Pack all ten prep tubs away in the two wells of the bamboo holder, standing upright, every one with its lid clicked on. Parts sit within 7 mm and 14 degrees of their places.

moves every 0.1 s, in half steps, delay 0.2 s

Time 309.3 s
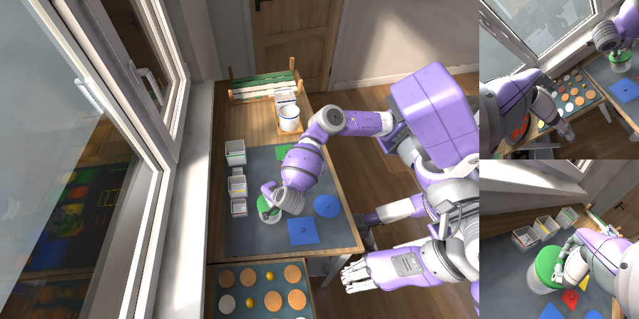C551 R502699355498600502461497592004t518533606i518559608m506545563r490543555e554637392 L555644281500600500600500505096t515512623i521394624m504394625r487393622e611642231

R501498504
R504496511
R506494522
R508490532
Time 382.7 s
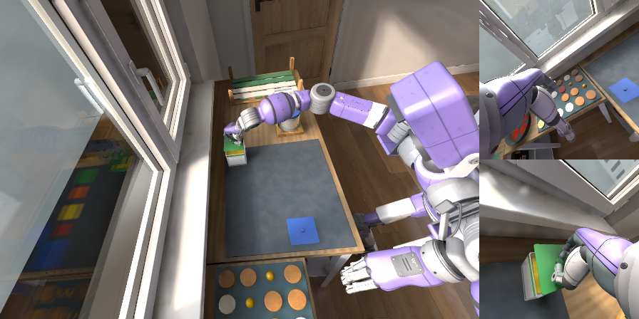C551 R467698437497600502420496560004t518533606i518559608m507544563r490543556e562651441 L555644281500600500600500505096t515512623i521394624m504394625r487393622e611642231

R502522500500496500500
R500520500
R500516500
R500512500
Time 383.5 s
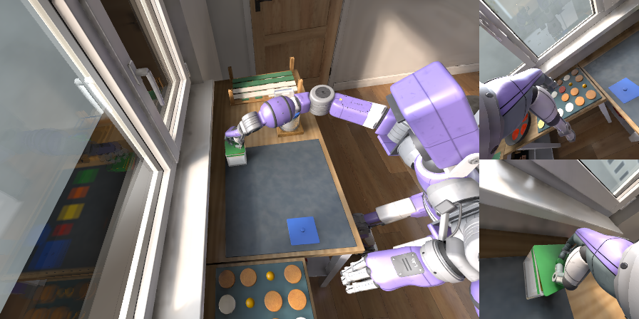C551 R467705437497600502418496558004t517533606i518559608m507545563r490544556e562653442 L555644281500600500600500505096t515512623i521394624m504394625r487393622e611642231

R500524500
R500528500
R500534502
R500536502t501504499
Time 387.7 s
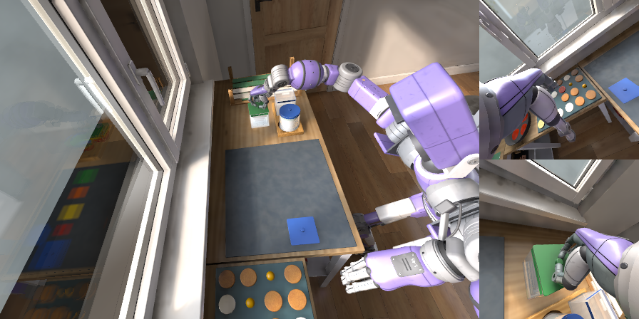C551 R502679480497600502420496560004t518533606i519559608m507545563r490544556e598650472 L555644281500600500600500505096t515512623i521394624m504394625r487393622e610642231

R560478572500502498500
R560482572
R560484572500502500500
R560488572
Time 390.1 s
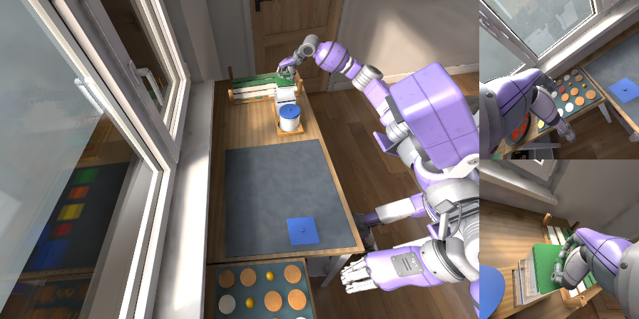C551 R537677522497600502421497561004t519533606i519559608m507545563r490544556e620659478 L555644281500600500600500505096t515512623i521394624m504394625r487393622e610642232

hold
hold
hold
R500498500
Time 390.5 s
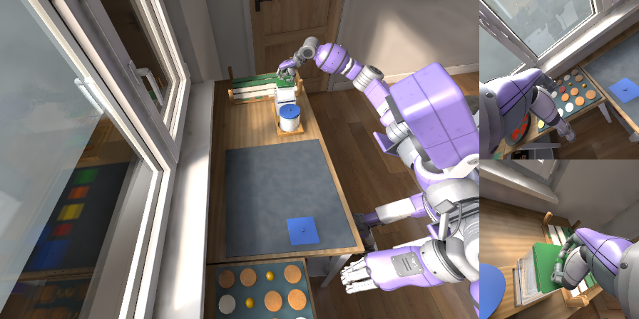C551 R537679522497600502421497561004t519534606i519560608m507545563r490544556e621660478 L555644281500600500600500505096t515512623i521394624m504394625r487393622e610642232

R500496500
R500488500
R500482498
R500476498
R500472500
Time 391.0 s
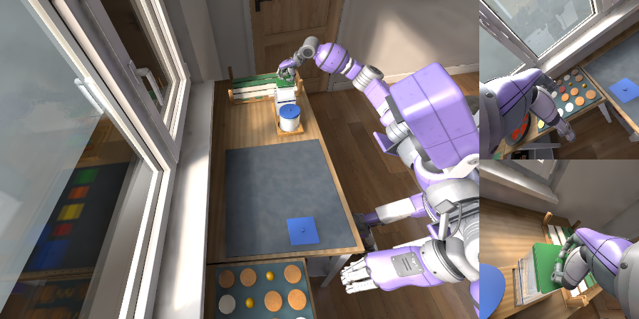C551 R537679522497600501421497561004t519534606i519559608m507545563r490544556e621660478 L555644281500600500600500505096t515512623i521394624m504394625r487393622e610642232

R500472500
R498476500
R500486500
R500492500
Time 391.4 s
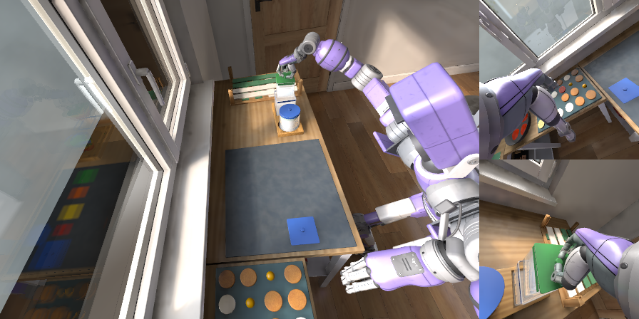C551 R537673522497600502421497561004t519534606i519559608m507545563r490544556e618658478 L555644281500600500600500505096t515512623i521394624m504394625r487393622e610642232

hold
Rt499507497i501491495
hold
hold
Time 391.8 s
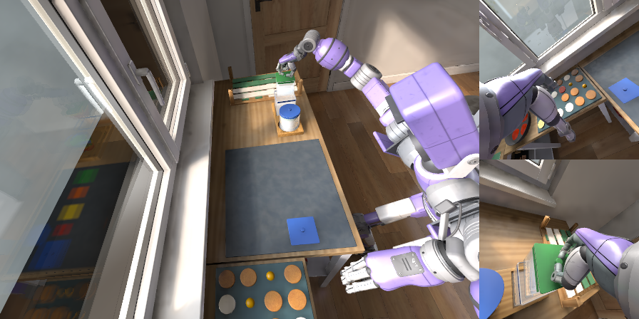C551 R537672522497600502421497561004t519534606i519559608m507545563r490544556e618658478 L555644281500600500600500505096t515512623i521394624m504394625r487393622e610642232

hold
hold
hold
hold
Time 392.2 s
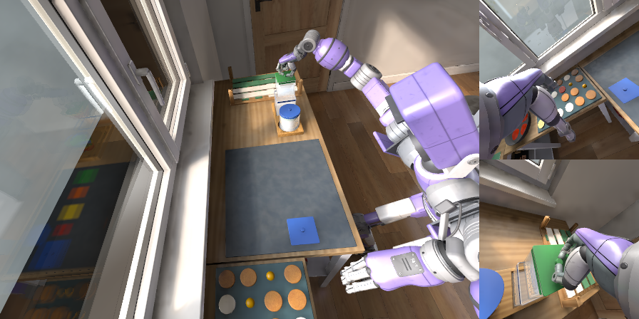C551 R537672522497600502421497561004t517533606i519559608m507545563r490544556e618658478 L555644281500600500600500505096t515512623i521394624m504394625r487393622e610642232

hold
R500498498
R501504496
R503512494500502500500
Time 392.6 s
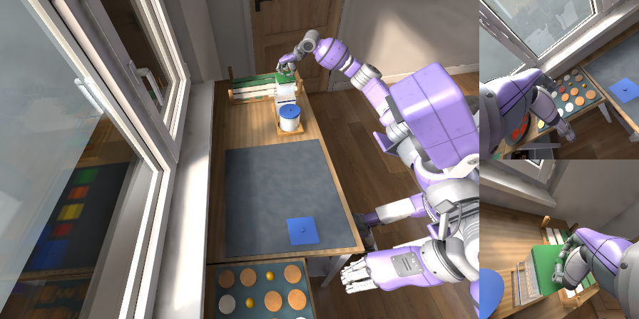C551 R537672522497600502421497561004t517533606i519559608m507545563r490544556e618658478 L555644281500600500600500505096t515512623i521394624m504394625r487393622e610642232

R503516494
R503516496500502500500
R500520498
R500522498
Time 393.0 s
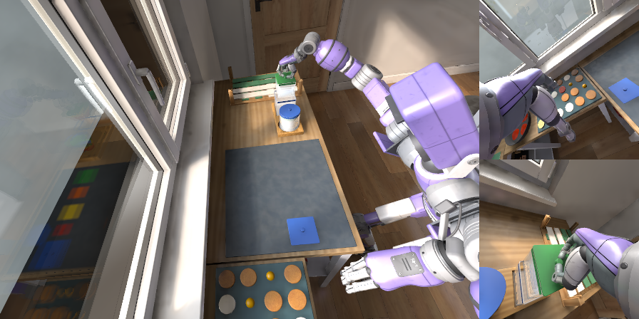C551 R537675521497600502421497562004t517533606i519559608m507545563r490544556e620659478 L555644281500600500600500505096t515512623i521394624m504394625r487393622e610642232

R500518500
R500510500
hold
hold
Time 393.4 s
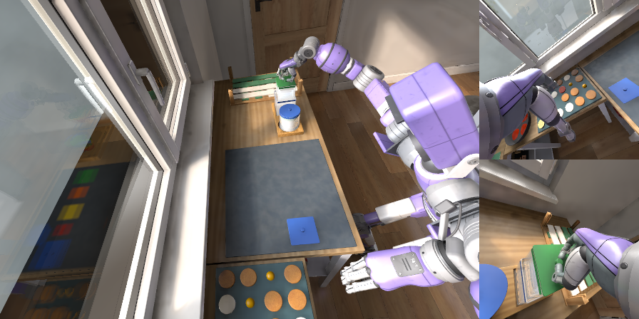C551 R537679521497600502422497562004t517533606i519559608m507545563r490544556e622660478 L555644281500600500600500505096t515512623i521394624m504394625r487393622e610642232

hold
hold
hold
hold
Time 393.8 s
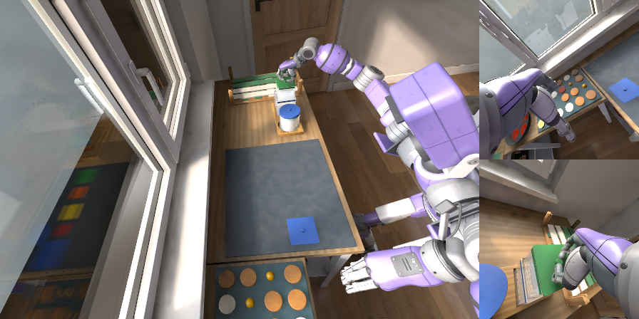C551 R537679521497600502421497562004t517533606i519559608m507545563r490544556e622660478 L555644281500600500600500505096t515512623i521394624m504394625r487393622e610642232

R500496498
hold
hold
hold
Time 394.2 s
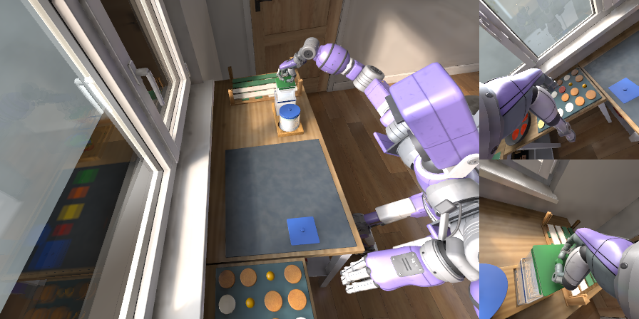C551 R537679520497600502421497562004t517533606i519559608m507545563r490544556e622660478 L555644281500600500600500505096t515512623i521394624m504394625r487393622e610642232

hold
hold
R500506500
R500516498
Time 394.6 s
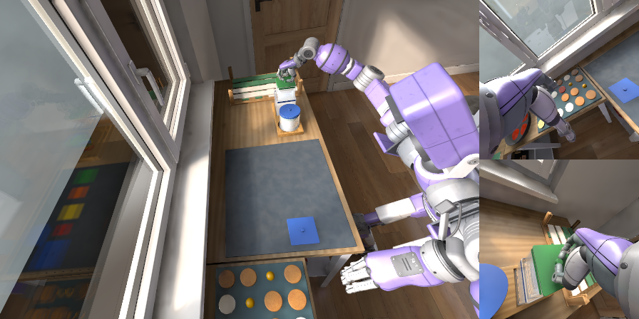C551 R537679520497600502421497562004t517533606i519559608m507545563r490544556e622660478 L555644281500600500600500505096t515512623i521394624m504394625r487393622e610642232

R500530498
R498540498
R500550498
R500552498
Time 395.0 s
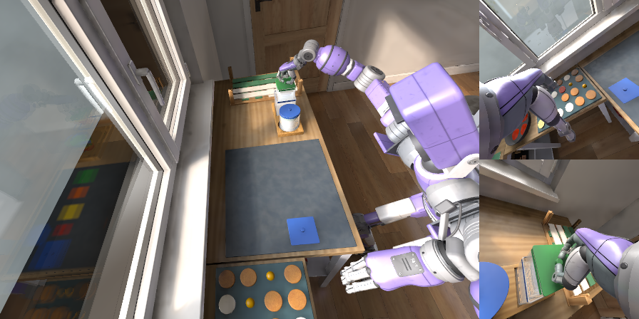C551 R537683520497600502421496562004t517533606i519559608m507545563r490544556e623661479 L555644281500600500600500505096t515512623i521394624m504394625r487393622e610642232

R500552498
R499550496
R499546496t502508496i501492495
R500536498
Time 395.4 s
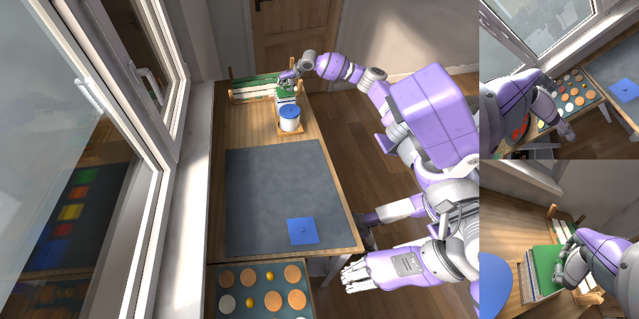C551 R537695520497600502421497562004t517533606i519559608m507545563r490544556e627663479 L555644281500600500600500505096t515512623i521394624m504394625r487393622e610642232

R502526498
R502526498
hold
Rt501506498
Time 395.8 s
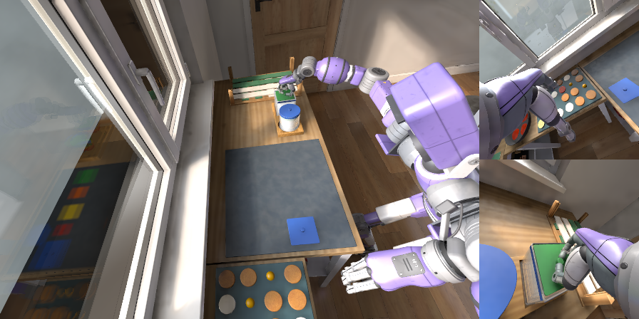C551 R537700520496600502422495562004t517534605i518561607m507545563r490544556e628663479 L555644280500600500600500505096t515512623i521394624m504394625r487393622e610642232

R498506500
hold
hold
hold
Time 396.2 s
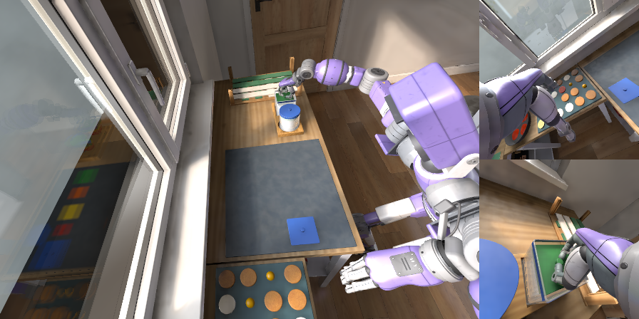C551 R537704519497600502421497562004t518533606i518559608m507545563r490544556e628664479 L555644281500600500600500505096t515512623i521394624m504394625r487393622e610642231

Rt500504498i501496498
R500496500t500501500i500499500
Rt500499500i500501500
R500496500t500498500i500502499
R501488496t500497500i500502499
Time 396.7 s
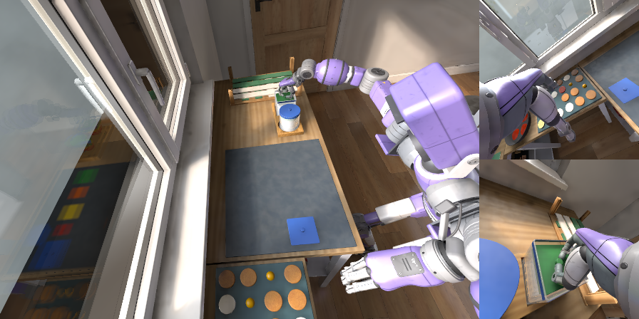C551 R537703519497600502421496562005t518533607i518560608m507545563r490544556e628664479 L555644281500600500600500505096t515512623i521394624m504394625r487393622e610642232

R500480488
R500472469t500499500i500502500m500499504r500498504
R498466447m500498507r500497506
R497468418500498500500m500498507r500497507
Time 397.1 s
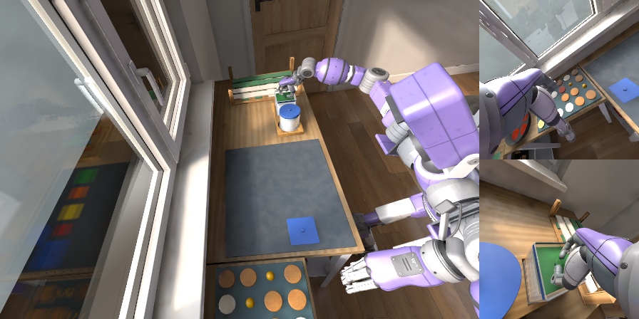C551 R537699516497600502421496562009t518530607i518562607m507545564r490543556e628664479 L555644281500600500600500505096t515512623i521394624m504394625r487393622e610642232

R498476392m499500506r500499506
R499486376m499500504r500500504e507504497
R498494369498498500500m500500503e496504499
R497504363498496500500m500500502r500500501e488500500
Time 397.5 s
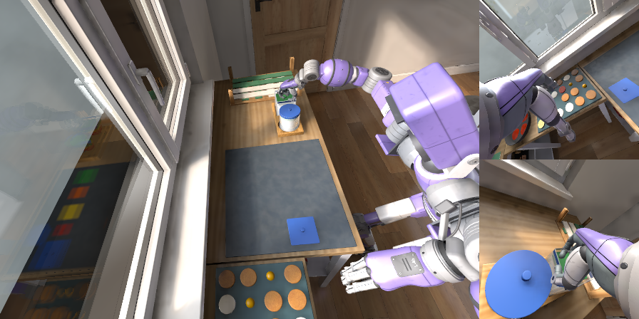C551 R536694496497600502421496561008t518530606i518563607m506543572r490540565e631664479 L555644281500600500600500505096t515512623i521394624m504394625r487393622e610642232

R496512361r500500501
R495518365498498498500
R497520363498496498500
R497520365
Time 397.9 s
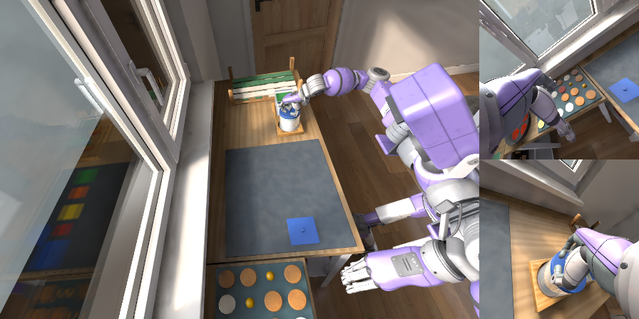C551 R535696467497600502420496560008t518530606i518563607m506543574r490540566e626663479 L555644281500600500600500505096t515512623i521394624m504394625r487393622e610642232

R498520361
R495520363500498500500e403478484
R497520367500496500500e393474472 Le504498499
R497520365e382472457
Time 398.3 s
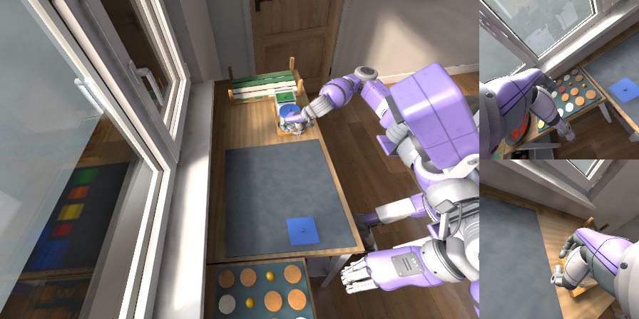C551 R535700438497600502419496558008t518530606i518563607m506543574r490540566e610659477 L555644281500600500600500505096t515512623i521394624m504394625r487393622e610642232

R497522363498498498500e373476441
R497520365498498498500e374480425
R498520361e373484409
R497520363498498500500e384490395
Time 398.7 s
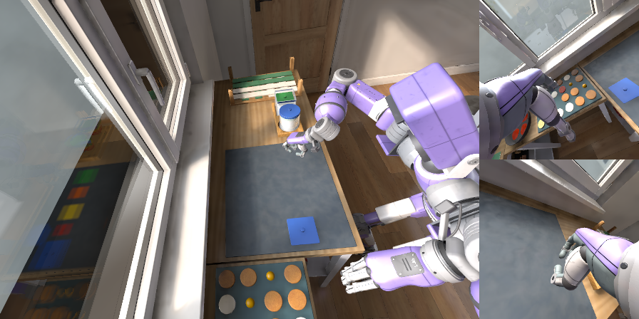C551 R534704410497600502418496557008t518530606i518564607m506543574r490540566e584654465 L555644281500600500600500505096t515512623i521394624m504394625r487393622e611642232

R496522361498496500500e393474378
R497520363e414446364
R497518363500496500500e430442354
R497518363e445466351
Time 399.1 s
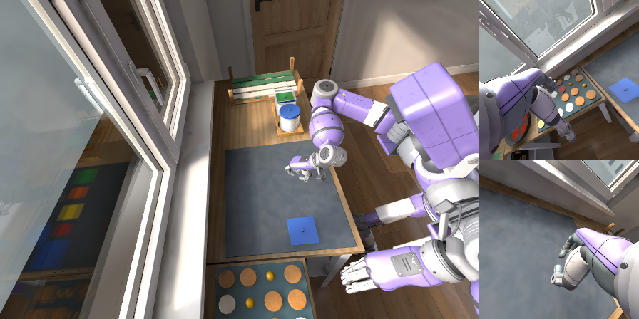C551 R534709381497600502417497555008t518530606i518564607m506543574r490540566e562648440 L555644281500600500600500505096t515512623i521394624m504394625r487393622e611642232

R499520367e461480360
R497520373498498502500e474494369
R498522384500496502500
R498522412
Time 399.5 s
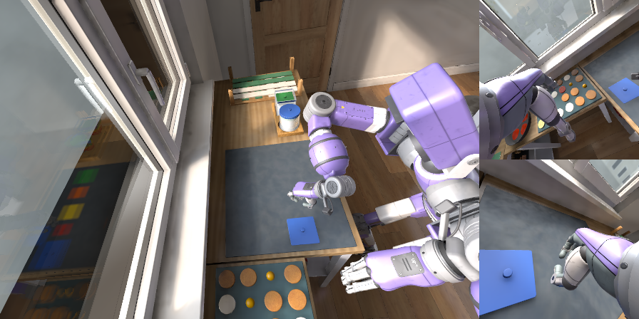C551 R533713353497600502416496554008t518530606i518564607m506543574r490540566e552642409 L555644281500600500600500505096t515512623i521394624m504394625r487393622e611642232

R500520435
R498512465
R499508484498498500500
hold
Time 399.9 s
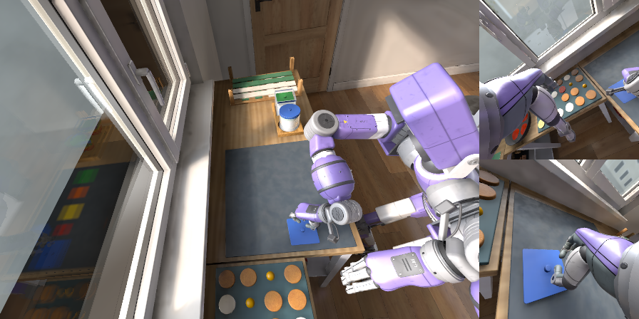C551 R533717339497600503416496553008t518530606i518564607m506543574r490540566e551646395 L555644280500600500600500505096t515512623i521394624m504394625r487393622e611642232

hold
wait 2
R500510500t499499500i499502500
R500520500
R500528500t500499500
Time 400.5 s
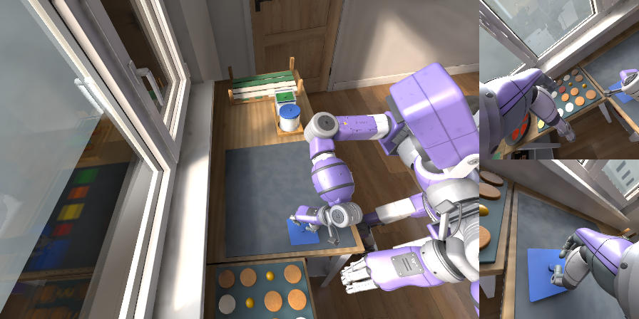C551 R533717338497600502415497553008t518530606i518564607m506543574r490540566e551647395 L555644281500600500600500505096t515512623i521394624m504394625r487393622e611642231

R500530500
R500526500
R500522500
R500518500
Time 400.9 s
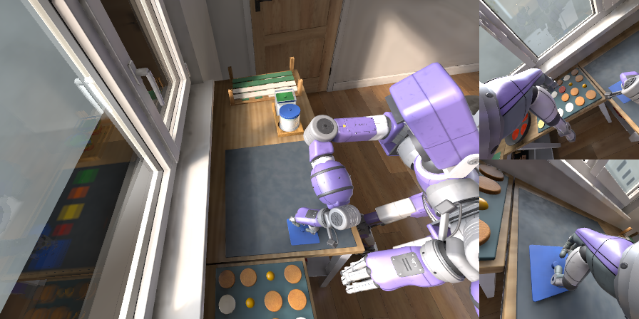C551 R533722338497600502415497553010t517529606i517565608m506543574r490540566e551650394 L555644281500600500600500505096t515512623i521394624m504394625r487393622e611642231

R500512500
hold
hold
R500502502t500503500i500497500
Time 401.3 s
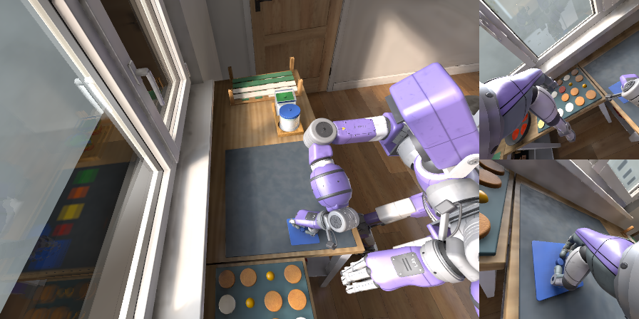C551 R533726338497600502415497553010t517529606i517565608m506543574r490540566e550652393 L555644281500600500600500505096t515512623i521394624m504394625r487393622e611642231

Rt500505500i501495500
hold
Ri501495500
Rt500500501i499500500
Rt500499499i500498499
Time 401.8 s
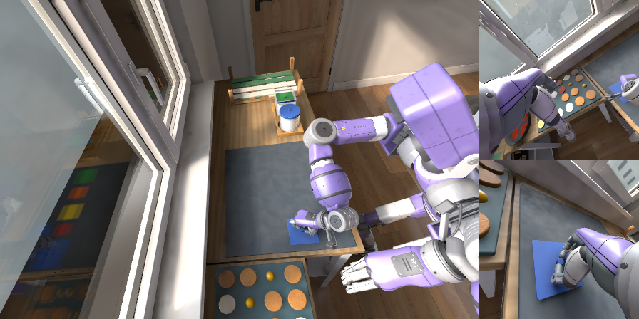C551 R533726338497600502415497553004t517533606i518561608m506543574r490540566e550652394 L555644281500600500600500505096t515512623i521394624m504394625r487393622e611642231

Rt500501498i500496498m500500497r500500497
Rt501503498i501494497
Rm500500497r500500497
R500498498t501505498i501494498m500500497r500500497
R500496500m500500497
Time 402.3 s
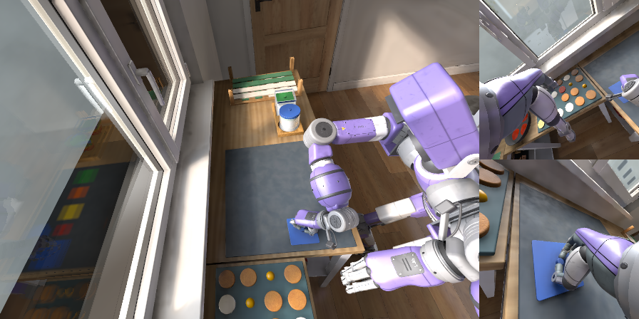C551 R533726338497600502415497553003t518533605i518560607m506543571r490540563e550652394 L555644281500600500600500505096t515512623i521394624m504394625r487393622e611642231

R501492506t500505498m500500497r500500497
R501484518m500500497r500501497
R501476539
R501470561m500500497r500501497
